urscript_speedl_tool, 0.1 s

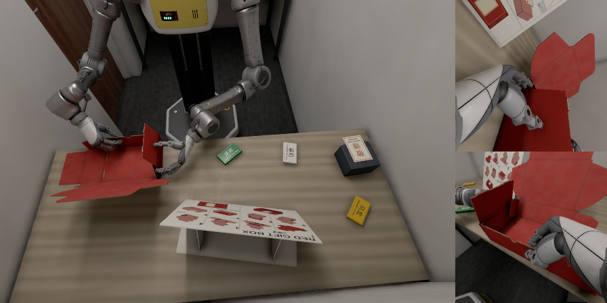R -461 837 521, 51 82 24, 30 9 -95, 0, tips 18 46 132, 22 60 134, 5 59 133, -11 57 130. L -272 803 421, -99 3 -12, -12 -48 87, 85, tips 11 -4 135, 24 -101 136, 6 -108 135, -11 -110 131. Base. Camera 899, -1 88 48, 100 1 0

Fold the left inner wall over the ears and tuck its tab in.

speedl(in_tool([0.000, 0.000, 0.000, 0.00, 0.00, 0.00]), a=5) # right
rq_move(255) # right
set_thumb([0.000, 0.000, 0.000]) # right
set_index([0.000, 0.000, 0.000]) # right
set_middle([0.000, 0.000, 0.000]) # right
set_ring([0.000, 0.000, 0.000]) # right
speedl(in_tool([-0.015, -0.004, 0.040, 0.79, -0.33, 0.40]), a=5) # left
rq_move(88) # left
set_thumb([0.007, -0.041, 0.002]) # left
set_index([0.000, 0.025, -0.003]) # left
set_middle([0.001, 0.012, -0.004]) # left
set_ring([0.000, 0.000, 0.000]) # left
set_base([0.000, 0.001, 0.01])
